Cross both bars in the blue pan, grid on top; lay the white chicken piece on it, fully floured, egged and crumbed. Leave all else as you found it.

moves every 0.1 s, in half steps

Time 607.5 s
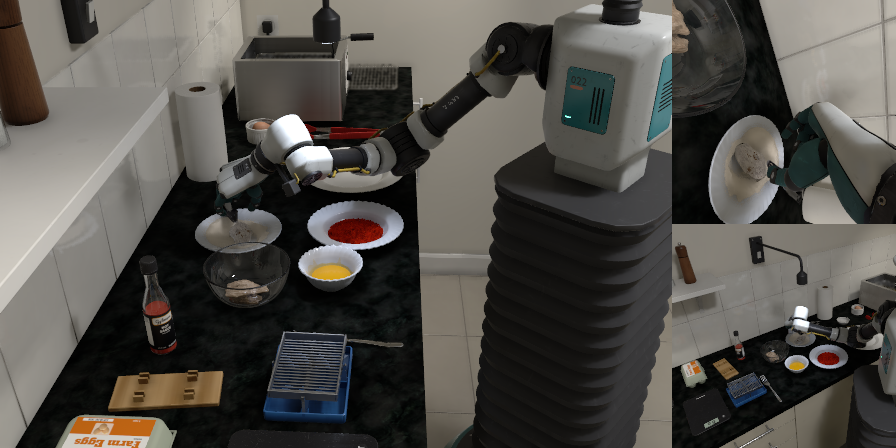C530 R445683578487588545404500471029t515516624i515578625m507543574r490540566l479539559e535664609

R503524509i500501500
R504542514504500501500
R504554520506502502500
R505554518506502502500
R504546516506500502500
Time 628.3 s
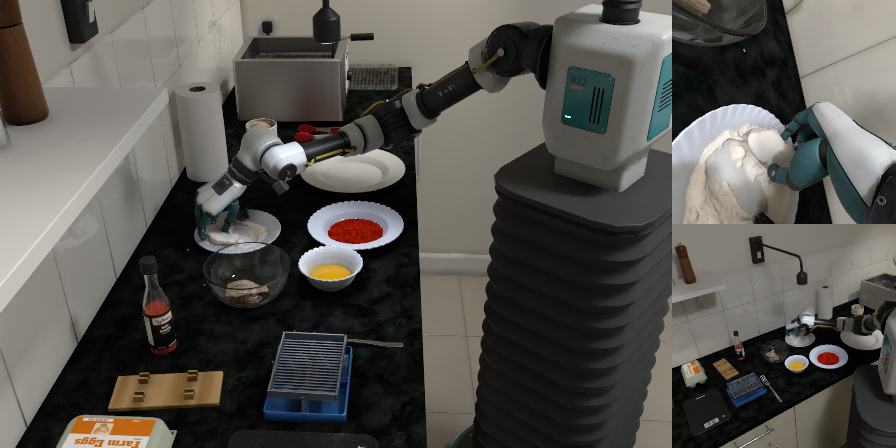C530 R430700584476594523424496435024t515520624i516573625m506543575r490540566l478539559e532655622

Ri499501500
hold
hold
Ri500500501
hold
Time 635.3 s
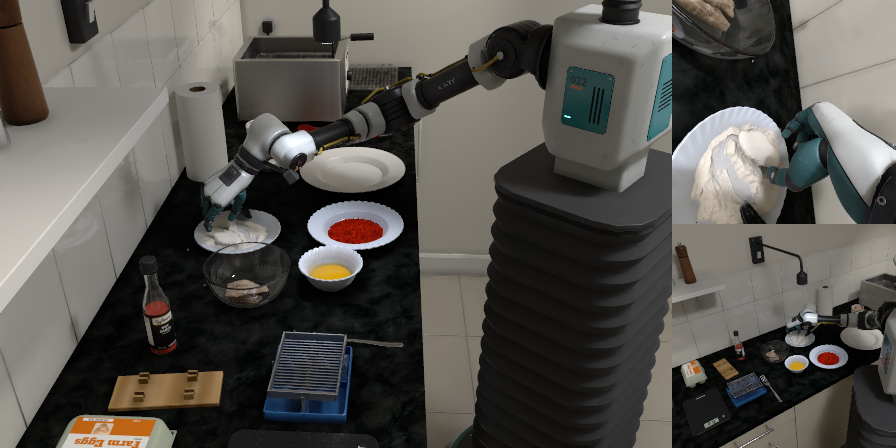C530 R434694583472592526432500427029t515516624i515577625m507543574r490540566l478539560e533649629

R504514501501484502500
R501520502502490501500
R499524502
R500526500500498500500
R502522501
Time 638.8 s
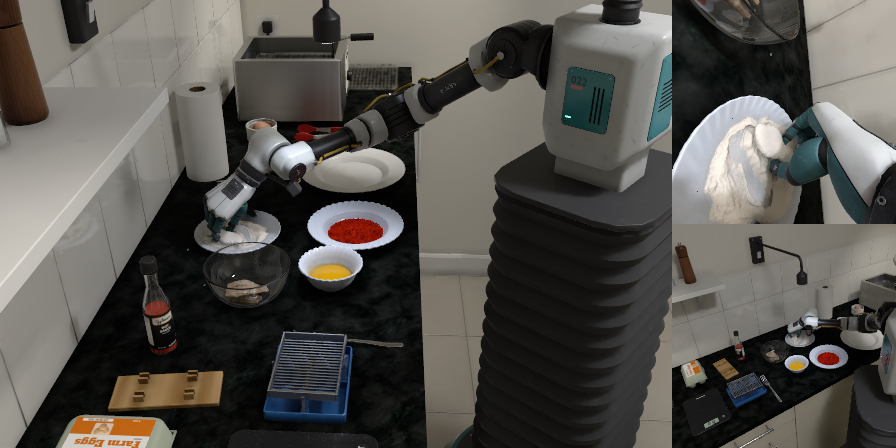C530 R434702584470592525437500423011t515527625i515562626m507544566r490542559l479541554e534653628

Ri501491498
R502494499
R502486499
R503476497t501508498
R504468495500502500500t501506499i501493498m500501501
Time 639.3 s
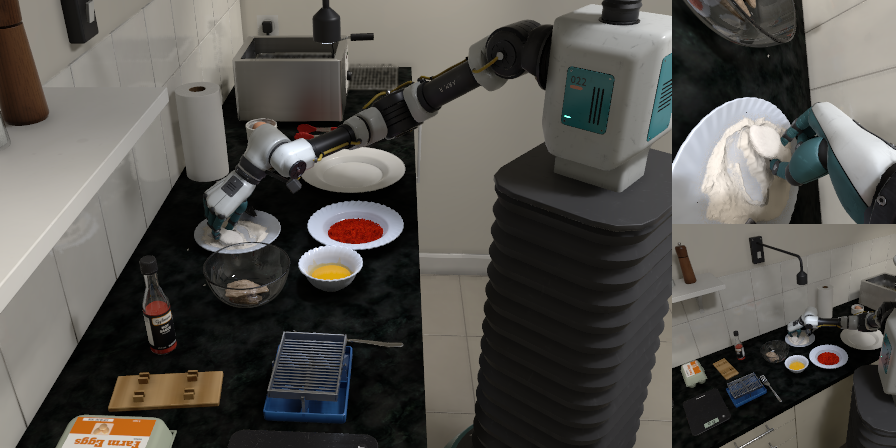C530 R434700584470592525437500423011t515527625i515561626m507544566r490542559l479541554e534652629

R504456493r500500501
R507448492500504500500m500500502l500500501
R507450492500504500500
R507456492500504500500
R504470495
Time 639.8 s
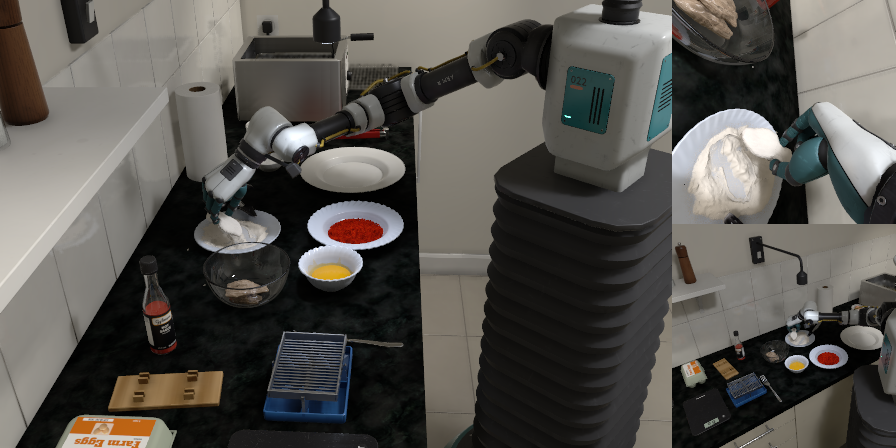C530 R435689582471592526434500425011t515526625i515561626m507544568r490542560l478541554e532646632

R503484497
hold
Rr500500501
hold
hold
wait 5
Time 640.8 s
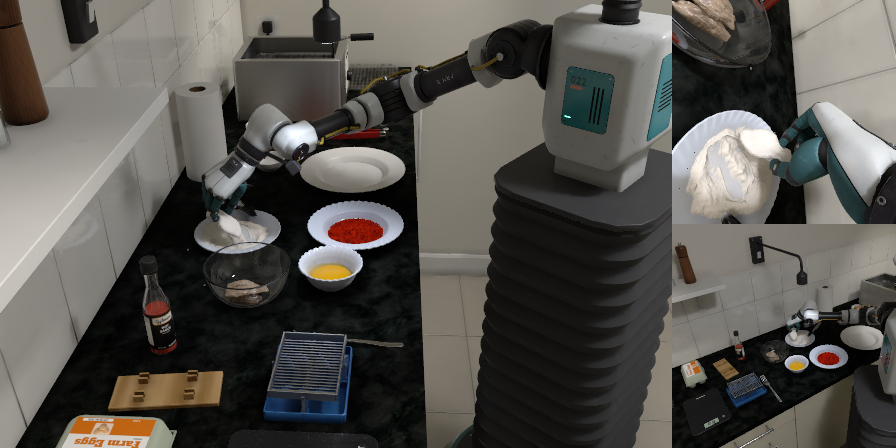C530 R435688582471592526434500425011t515526625i515561626m507544568r490542561l478541555e532645632

hold
hold
hold
hold
hold
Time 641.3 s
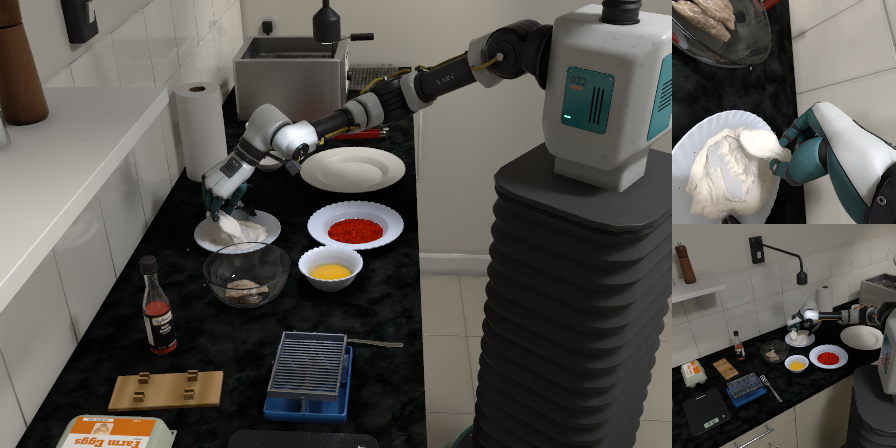C530 R435688582471592526434500425011t515526625i515561626m507544568r490542561l478541555e532645632

hold
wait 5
R506480495500504500500
R509460492500506500500
R511434485501508502500
R518420476
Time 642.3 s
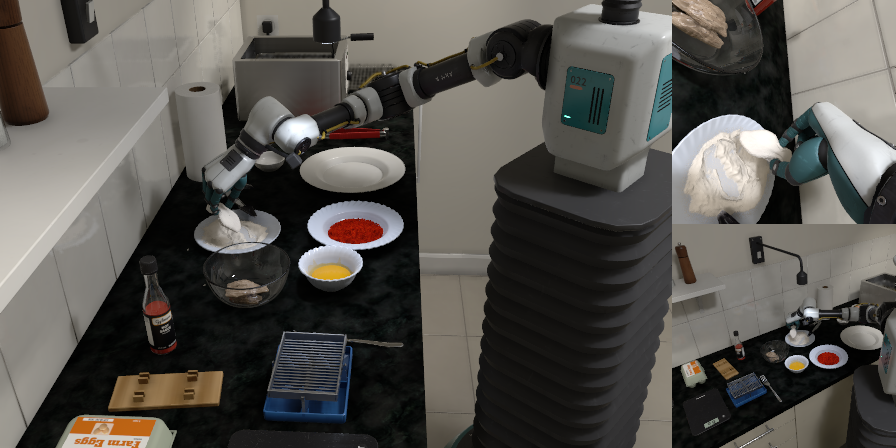C530 R436682581471592527432500427011t515527625i515561626m507544568r490542561l478541555e530642634

R527422452502484501500
R535438433502464499500
R532460436502460501500
R527476454502472501500
R515488477500486500500
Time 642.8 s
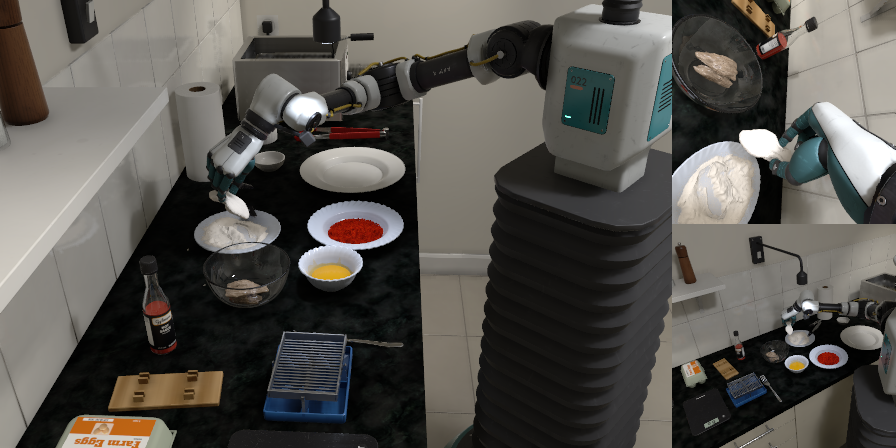C530 R442669568465591522448501414010t515527625i515561626m507544568r490542561l478541555e528637633

R507494492500494500500
hold
R502498499
hold
hold
B500501499
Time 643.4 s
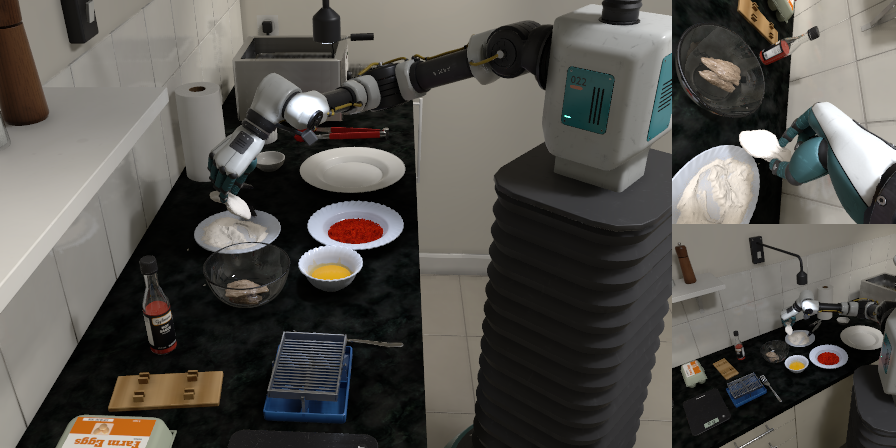C530 R443669567465591521451501413010t515527625i515561626m507544568r490542561l478541555e528637633

B499508493
B498520482
B496533471
B495544461
B495553453
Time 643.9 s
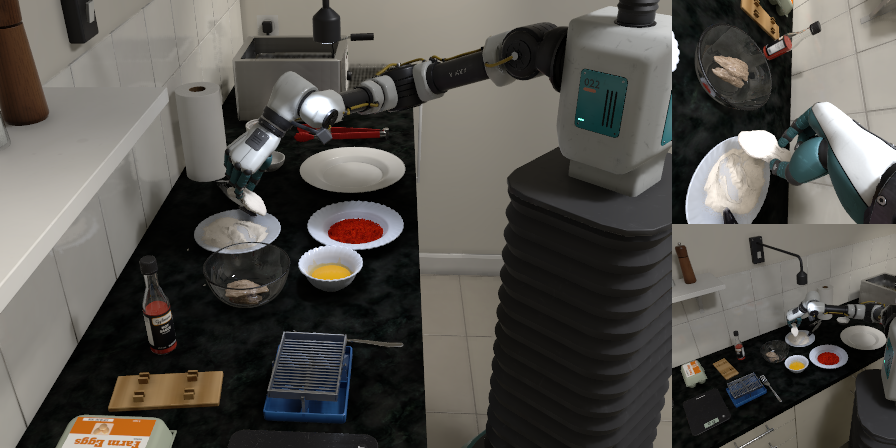C530 R453669573467591523444501417010t515527625i515561626m507544568r490542561l478541555e543637633

B495558449
B495561447
B495561446
B495557449
B495549455
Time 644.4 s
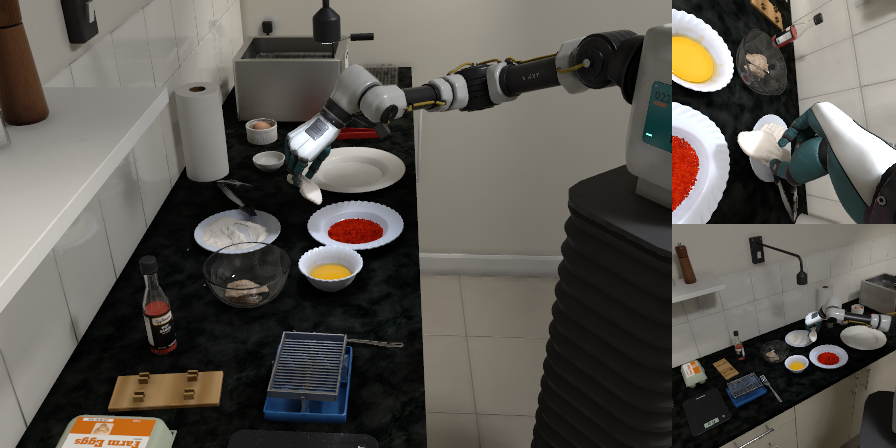C530 R482668583471591529430501429010t515527625i515561626m507544568r490542561l478541555e581637626

B496541463
B497530473
B498517485
hold
hold
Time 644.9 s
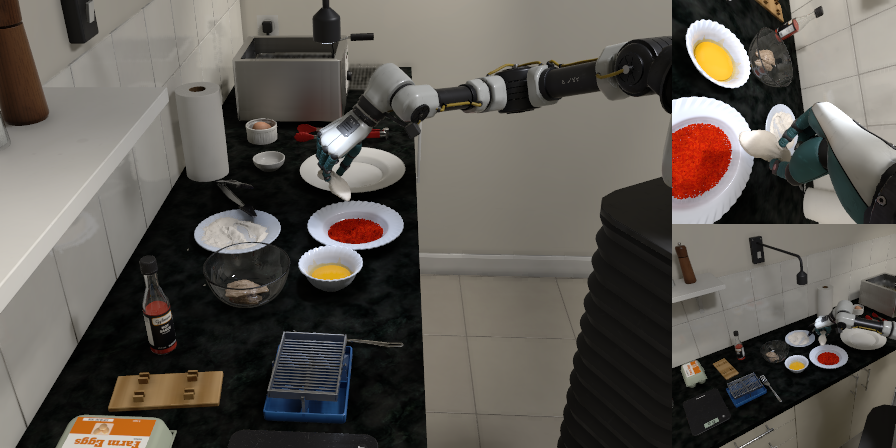C530 R496668586474591532424501435010t515527625i515561626m507544568r490542561l478541555e597637620

hold
hold
hold
hold
hold
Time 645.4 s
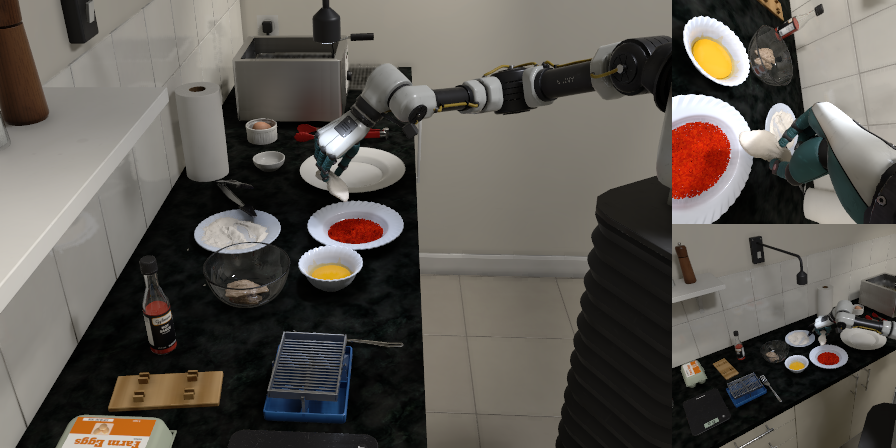C530 R495668587474591532424501435010t515527625i515561626m507544568r490542561l478541555e597637621

hold
hold
hold
R502494486500494500500
R504490468500486500500
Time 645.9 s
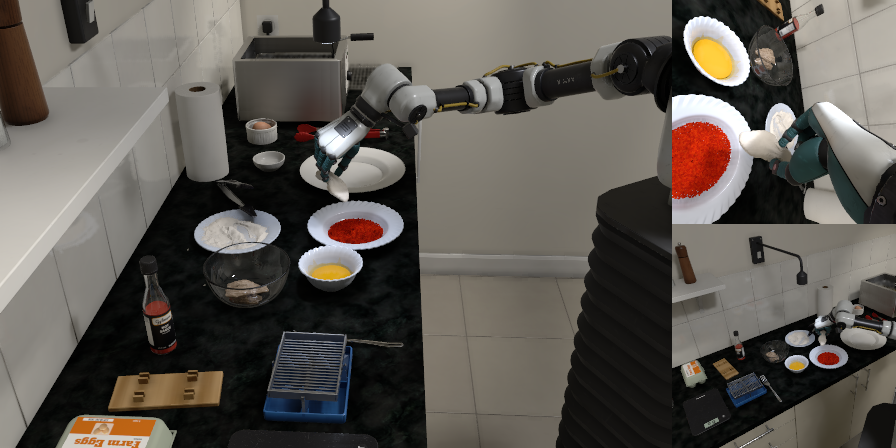C530 R495669586474591531425501434010t515527625i515561626m507544568r490542561l478541555e597637620

R505484441499474498500
R505482420499464498500
R502482402499454498500
R501488392499448498500
R500498391499446498500
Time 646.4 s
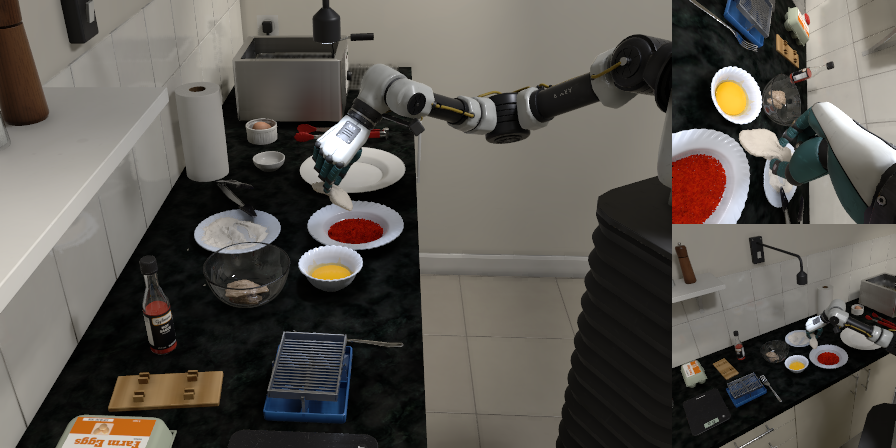C530 R495666567467592521450501414010t515527625i515561626m507544568r490542561l478541555e589650606

R497510393498446499500
R494522402498450499500
R493530414498454499500
R496528438498466499500
R497518461498478499500
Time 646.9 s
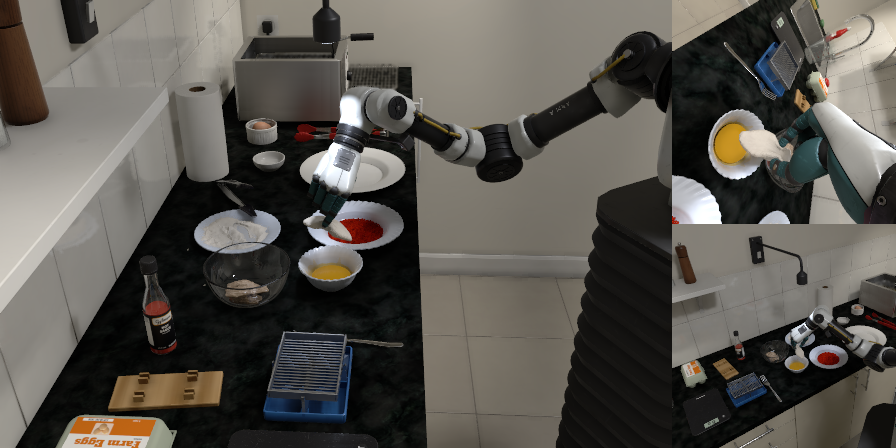C530 R493671543463593505488500401010t515527625i515561626m507544568r490542561l478541555e581658583

R501506484
hold
hold
R502496501
hold
